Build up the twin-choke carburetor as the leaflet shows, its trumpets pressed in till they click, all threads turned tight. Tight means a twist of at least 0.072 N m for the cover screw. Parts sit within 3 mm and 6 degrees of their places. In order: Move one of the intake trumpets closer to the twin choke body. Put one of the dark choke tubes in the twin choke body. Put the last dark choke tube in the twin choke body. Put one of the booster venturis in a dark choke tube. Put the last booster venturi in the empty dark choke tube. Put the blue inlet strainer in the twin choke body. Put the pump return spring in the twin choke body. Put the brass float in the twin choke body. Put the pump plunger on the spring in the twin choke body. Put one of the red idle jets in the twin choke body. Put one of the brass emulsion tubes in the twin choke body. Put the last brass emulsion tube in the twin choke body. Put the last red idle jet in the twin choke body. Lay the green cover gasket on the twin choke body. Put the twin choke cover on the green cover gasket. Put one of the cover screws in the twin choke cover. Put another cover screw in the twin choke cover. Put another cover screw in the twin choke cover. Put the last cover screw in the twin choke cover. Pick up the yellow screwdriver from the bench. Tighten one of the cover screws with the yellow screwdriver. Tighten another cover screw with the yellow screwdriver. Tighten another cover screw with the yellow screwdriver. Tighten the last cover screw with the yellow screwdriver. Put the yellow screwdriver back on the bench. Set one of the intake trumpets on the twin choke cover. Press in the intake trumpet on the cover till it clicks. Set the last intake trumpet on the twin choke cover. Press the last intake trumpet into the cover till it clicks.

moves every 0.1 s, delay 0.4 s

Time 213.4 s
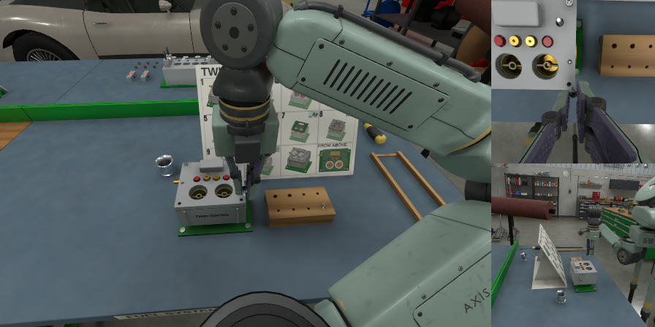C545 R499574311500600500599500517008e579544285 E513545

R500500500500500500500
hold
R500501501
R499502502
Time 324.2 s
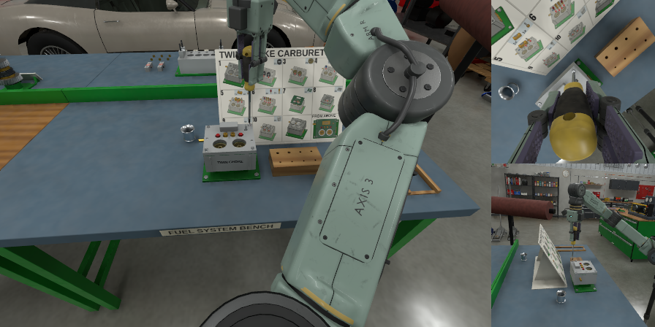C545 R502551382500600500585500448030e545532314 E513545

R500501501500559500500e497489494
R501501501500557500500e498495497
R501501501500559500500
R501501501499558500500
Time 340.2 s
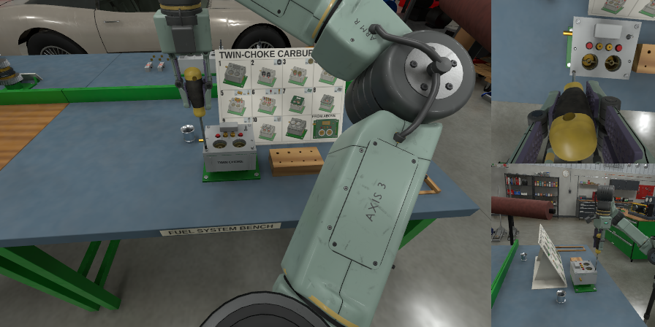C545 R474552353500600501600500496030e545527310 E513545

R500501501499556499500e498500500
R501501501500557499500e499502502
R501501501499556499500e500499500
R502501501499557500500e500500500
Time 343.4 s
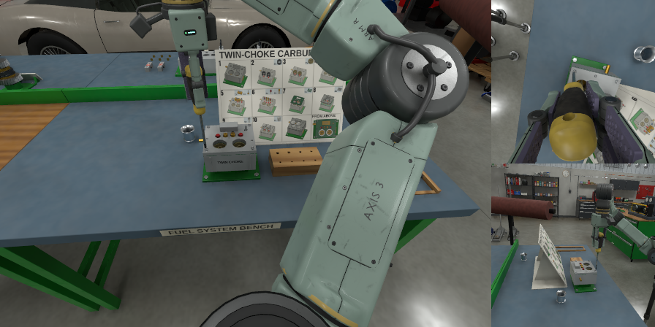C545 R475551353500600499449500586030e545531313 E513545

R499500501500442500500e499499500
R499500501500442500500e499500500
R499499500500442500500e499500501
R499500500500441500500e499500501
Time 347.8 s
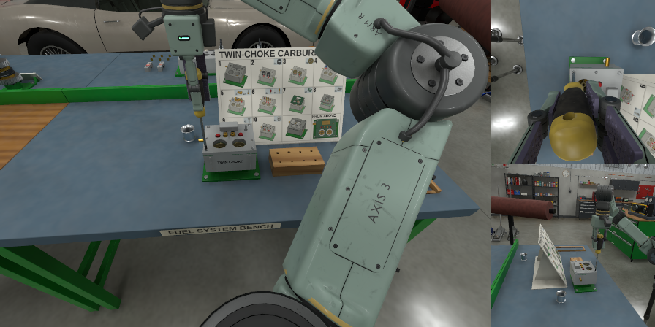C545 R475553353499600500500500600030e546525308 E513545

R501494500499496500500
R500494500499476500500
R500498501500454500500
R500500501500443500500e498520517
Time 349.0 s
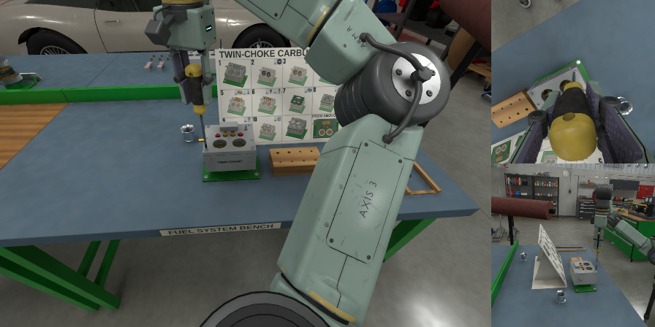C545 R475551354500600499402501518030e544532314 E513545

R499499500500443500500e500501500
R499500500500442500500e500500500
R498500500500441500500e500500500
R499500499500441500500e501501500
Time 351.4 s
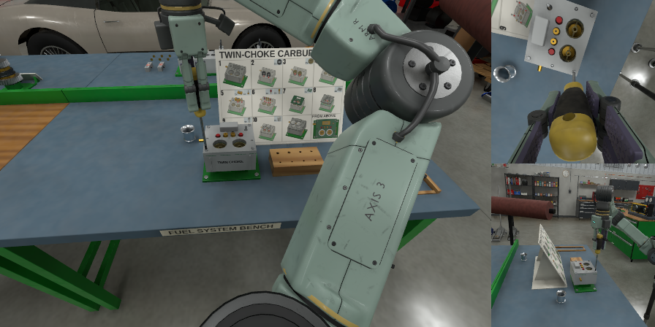C545 R474553354499600501515501401030e545528311 E513545

R502501500499559499500e500502501
R501501499500559499500e500502502
R501501499500558499500e500499500
R501501499500558500500e500501501
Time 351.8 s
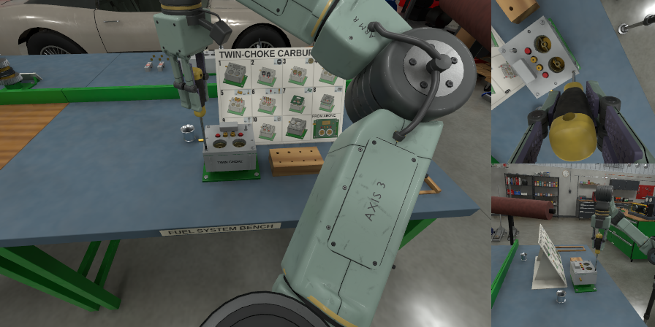C545 R474553354500600500436500423030e545527310 E513545

R502501500499559500500e500502501
R501501499499558500500e500499499
R501501499500559499500e500499499
R500501498500558499500e500502502
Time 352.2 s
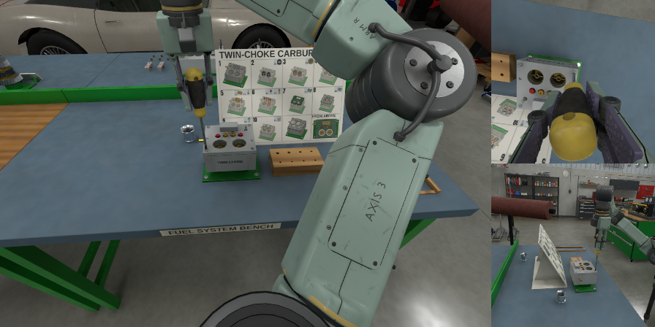C545 R475553354500600500401500489030e545528310 E513545

R500501499499559499500
R500501499499559499500e499497498
R500501498499555499500
R500501499499535499500
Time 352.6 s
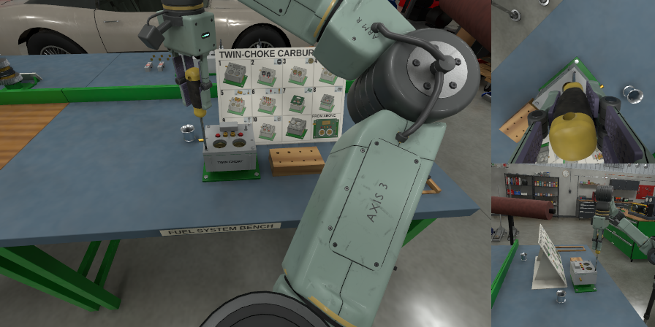C545 R475553353500600500434499575030e546528310 E513545

R501501499499513500500
hold
R500501500499500499500
hold
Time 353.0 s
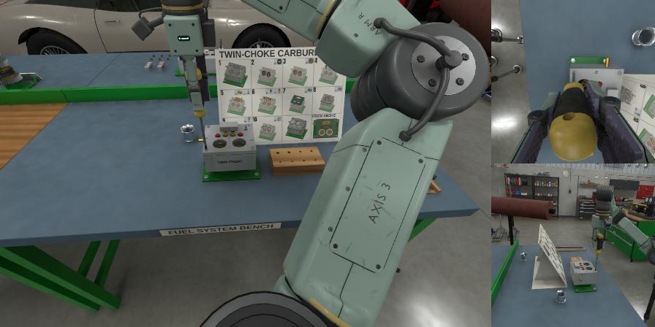C545 R475553353500600500501500600030e546525308 E513545

hold
R500497499
R501494499500495500500
R500494500500476500500
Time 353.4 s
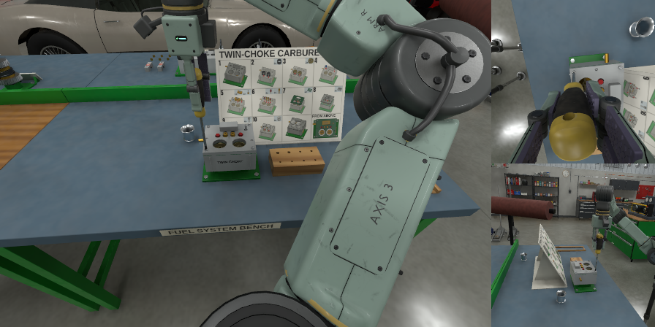C545 R475553353499600500503500600030e546525308 E513545

R500498501500454500500
R500500502500444500500e497521518
R501500501500442500500e498512510
R500500501500442499500e498503503
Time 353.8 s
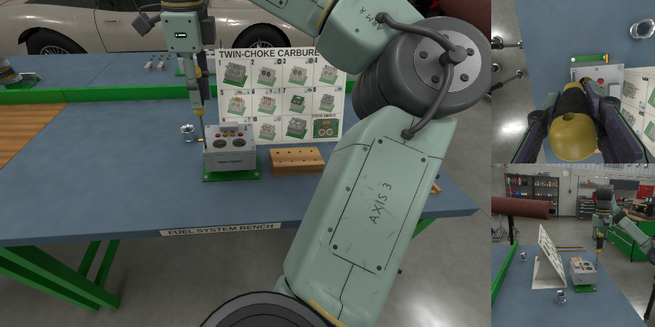C545 R475551353500600500488500599030e545526309 E513545

R500500501500441499500e499499500
R499500501500442500500e499499500
R499499501500441500500e500500500
R499499501500442500500e499500501
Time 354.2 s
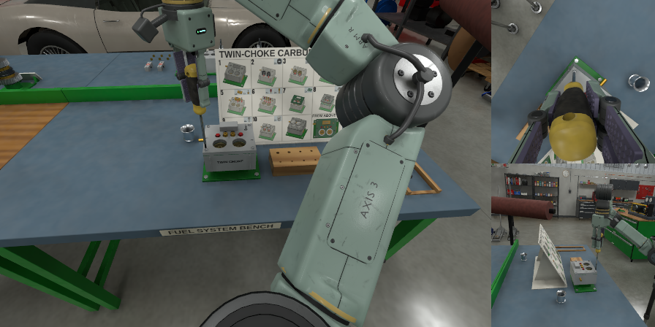C545 R475551353500600500418500557030e544532314 E513545

R499500500500442500500e500500500
R499500500500442500500e500500500
R499500500500441500500e499500500
R498499500500441500500e499500501
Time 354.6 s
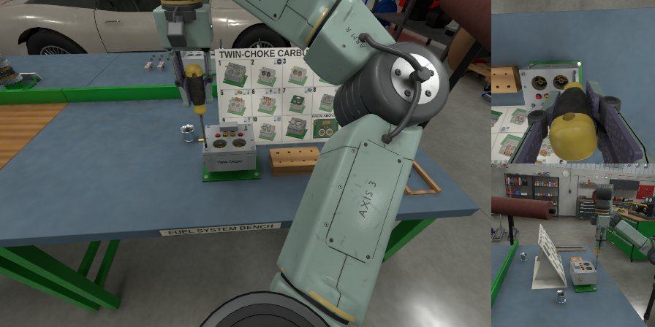C545 R475551354501600500403501475030e544532314 E513545

R499500500500441500500e499501501
R499500499500441500500e500500500
R499500499500442500500e500500500
R499499499500442500500e500500500
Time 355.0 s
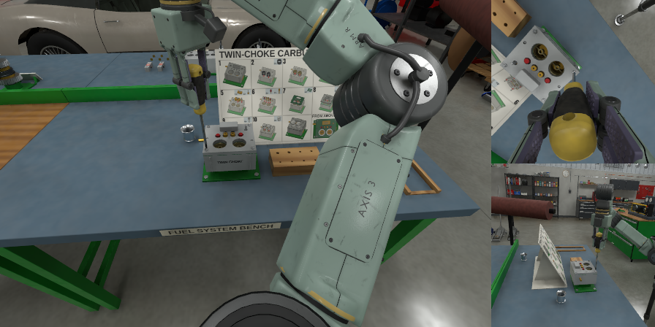C545 R474551354500600500456500410030e544532315 E513545

R500500499500441500500e501501500
R500500499500442500500e501500500
R500500499500441500500e501500500
R500500499500442500500e501500499
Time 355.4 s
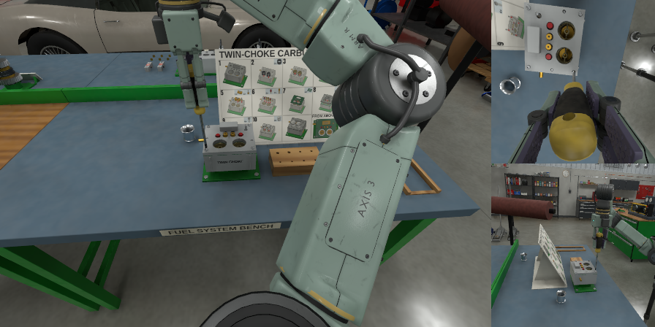C545 R474551354500600501529500404030e544532315 E513545

R501500499500447500500e501500499
R501503499500465500500
R500506499500491500500e503502499
R499505501500522500500e503492492
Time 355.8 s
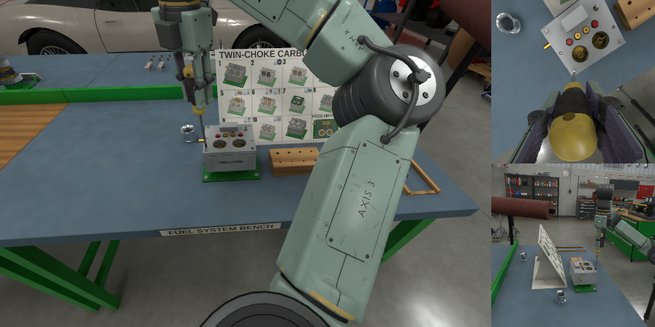C545 R474551353500600500595500470030e544533315 E513545

R500502501500545500500e502482486
R500501501500557500500e501487490
R500501501499559499500e499494496
R500501502499559499500e498498499
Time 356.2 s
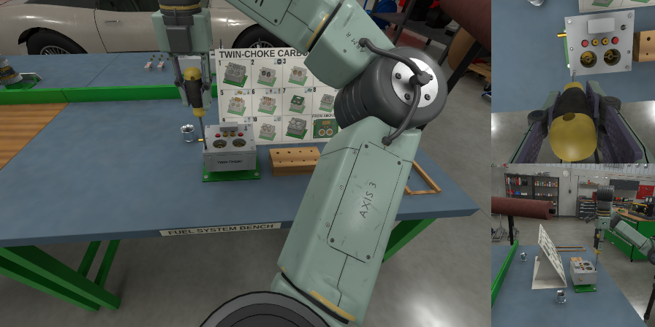C545 R474553353499600500599501487030e545532314 E513545

R501501501499558499500e499501502
R501501501500558499500
R501501501500558499500e500498498
R501501501499559500500e499503502
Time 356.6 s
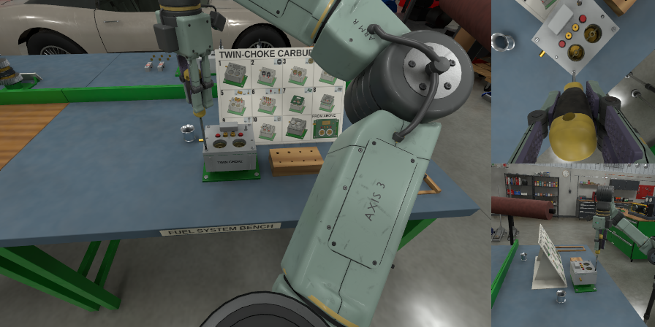C545 R474553353499600500564501423030e545528311 E513545

R501501501499559500500e500502501
R502501500500559500500e500500500
R501501499500559499500e501502501
R501501500499557500500e500502501
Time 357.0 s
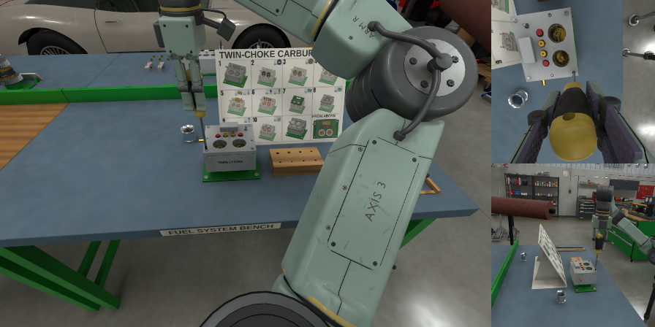C545 R474553354500600501473501404030e545528311 E513545

R501501500499559500500e500499499
R501501499500558500500e501501500
R501501499500559499500e501503502
R501501499499559499500e500500500
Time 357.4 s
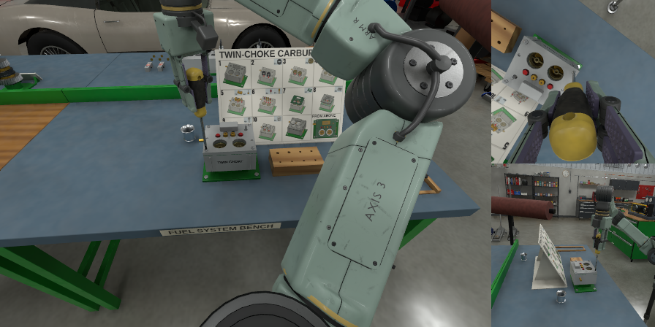C545 R475553354500600500409500458030e545528311 E513545

R501501499499559500500e501500500
R501501498500559500500e501499498
R500501499500557499500e500497497
R500501499499559499500e498498500
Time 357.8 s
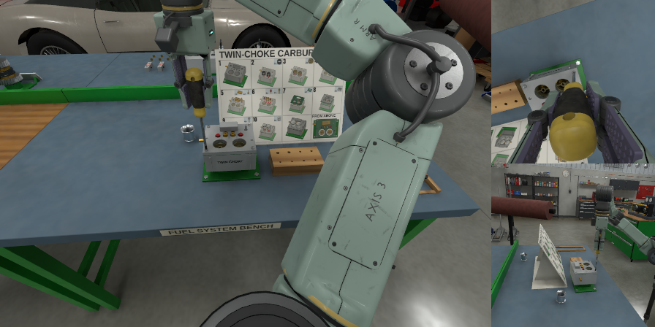C545 R475553354500600500409500541030e545528310 E513545

R500501499499555499500
R500501499499535499500
hold
hold
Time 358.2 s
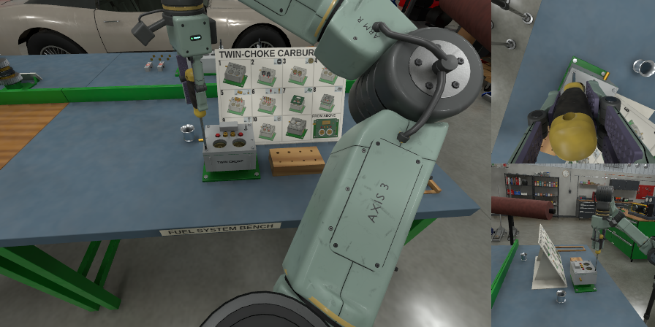C545 R475553353499600500472500596030e546527310 E513545

hold
R500497499
R500494499500496500500
R500494500500478500500
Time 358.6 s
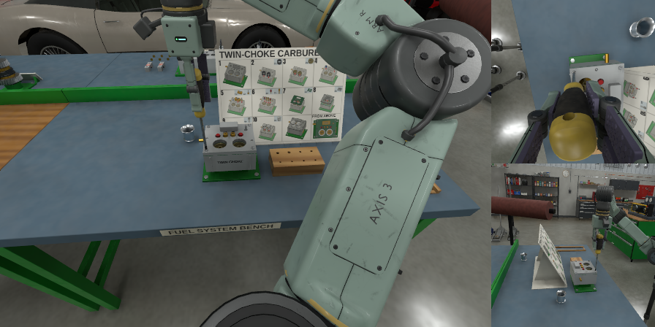C545 R475553353500600500502500600030e546525308 E513545

R501498501500458500500
R501500502500448500500
R500500501500446500500e497513512
R500500501500446499500e498503504
R500500501500447499500e498499500
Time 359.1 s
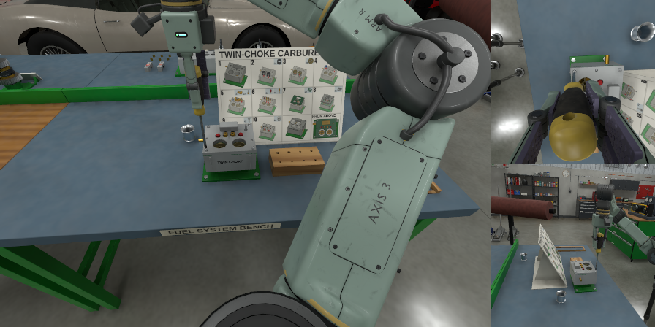C545 R475551353500600500481500598030e545529311 E513545

R499500501500447500500e499500500
R499499501500447500500e500500500
R499499501500446500500e500500500
R499500500500447500500e500500500
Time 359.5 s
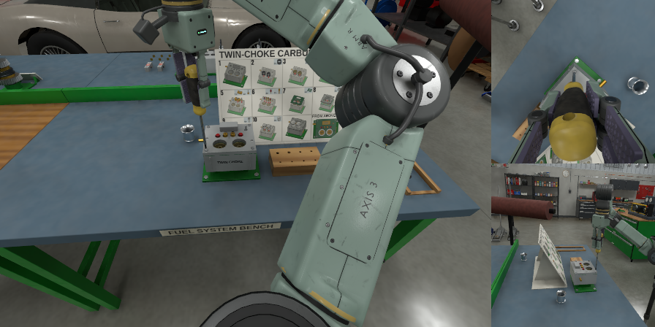C545 R475552354501600500416501555030e544532314 E513545

R499500500500446500500e500500500
R499500500500446500500e500500500
R499500500500447500500e499500500
R499500500500446500500e499501501
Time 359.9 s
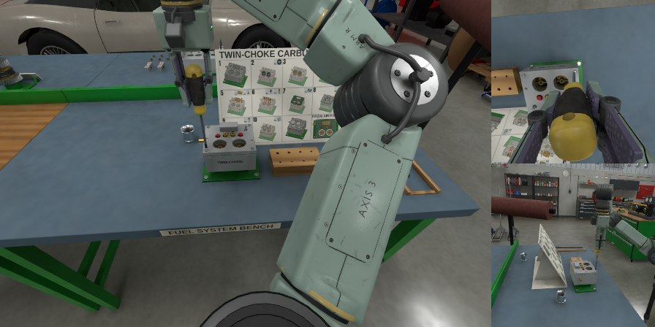C545 R475551354501600500402501480030e544532314 E513545

R499499500500447500500e499500501
R499500500500450500500e500500500
R499504500500468500500
R500507500500492500500
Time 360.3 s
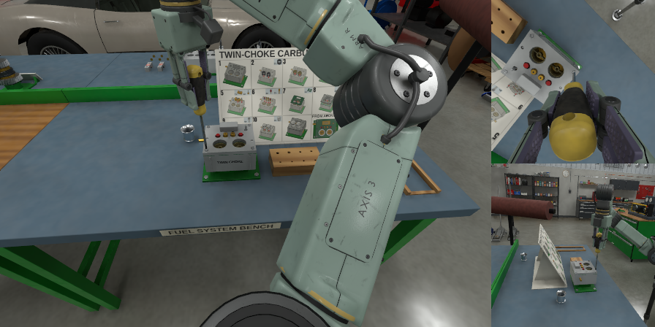C545 R474551354500600500446501416030e544532315 E513545

R501505500500520500500e503493494
R501501500499541500500e502483487
R501501500499551500500
R501501500499552499500e500492494
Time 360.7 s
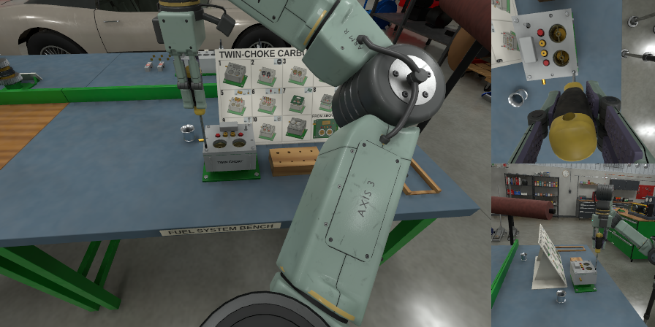C545 R474552354500600501499501400030e544533315 E513545

R501501500499552499500e500500500
R501501500499554500500e500499499
R502501499500554500500e501501500
R502501499500553500500e501500499
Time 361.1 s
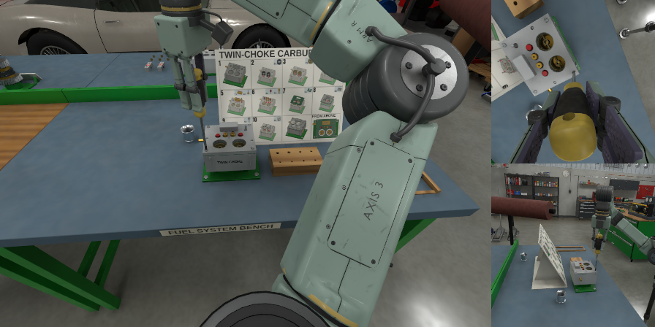C545 R474553354500600501444501417030e545528310 E513545

R501501499499554500500e500500500
R501501500499554500500e500503502
R501501499499554499500e500501501
R501501499499551499500e500501501
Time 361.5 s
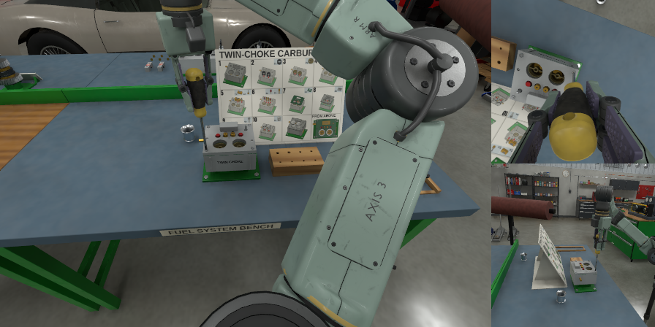C545 R475553354500600501402500479030e546528310 E513545

R501501499500535499500
hold
hold
hold
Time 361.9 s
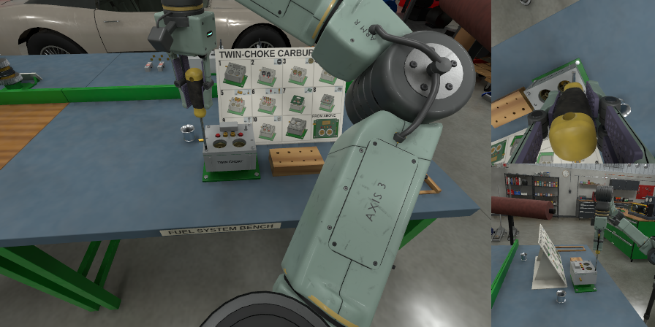C545 R475553354500600500410500544030e546528311 E513545

R501497501499500499500
R501493501499496499500
R506489502500489499500
R512489503501481500500
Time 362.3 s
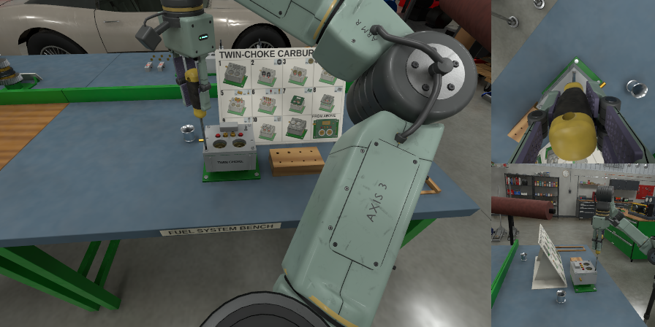C545 R475553353500600500426500567030e546528310 E513545

R519493506500475500500e508505498
R523496508500471500500e510500493
R524497508500470500500e511498490
R525498508500470500500e511498490
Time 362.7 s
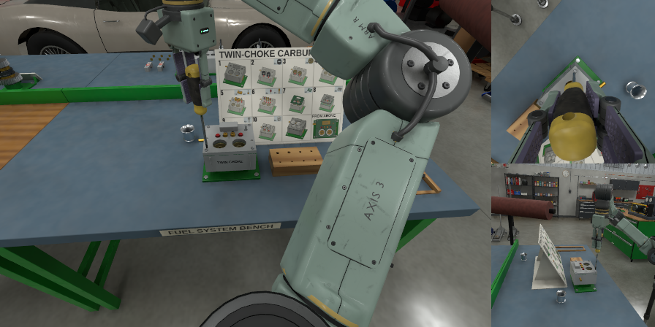C545 R477550354501600500419501559030e546529311 E513545

R526499508500469499500e511499491
R525499508500470499500e511500491
R525499508500469500500e510500491
R525499508500469500500e510500491
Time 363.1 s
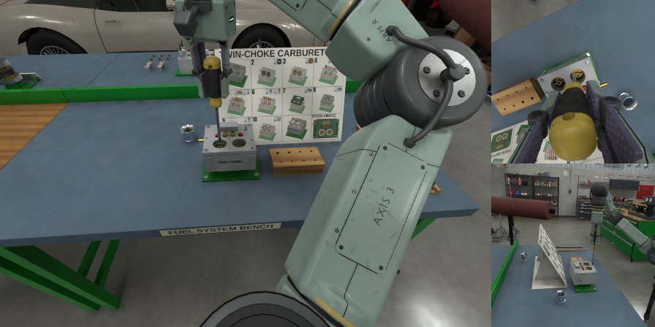C545 R485548357500600500403500526030e549529309 E513545

R525499508501469500500e509500492
R525499508500469500500e508500492
R525500508500469500500e507500492
R525500508500470500500e507499493
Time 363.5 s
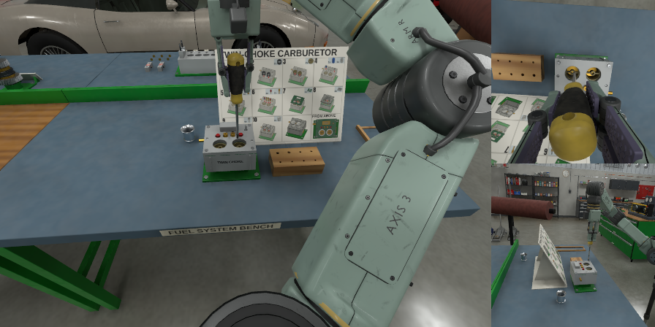C545 R498548361500600500403500475030e555529304 E513545

R525499508501469500500e507500494
R525499509501468500500e506500494
R525500508500469500500e504499494
R524500508500470499500e503499495
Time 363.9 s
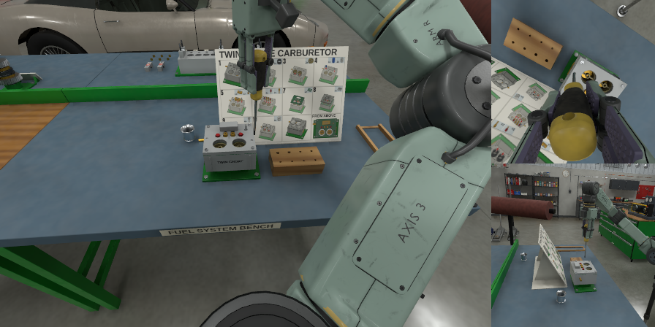C545 R507548364500600500421500439030e557529302 E513545

R525500508500470499500e503500496
R525501508501469500500e504501497
R524504508500469500500e506505496
R523508507500469500500e507507498
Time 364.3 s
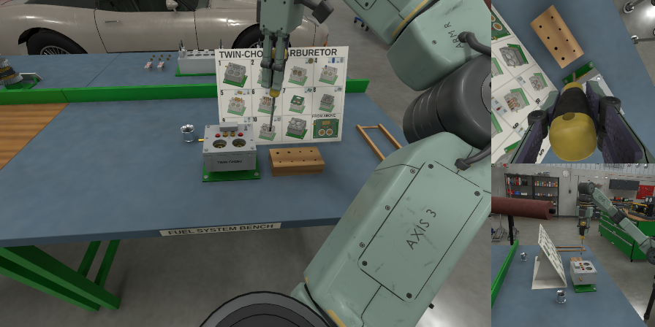C545 R519548368499600500461500408030e560529299 E513545

R516514505500470500500e509511500
R509520503500470500500e510515502
R504524502500470500500e512519500
R501526500500470500500e512519501
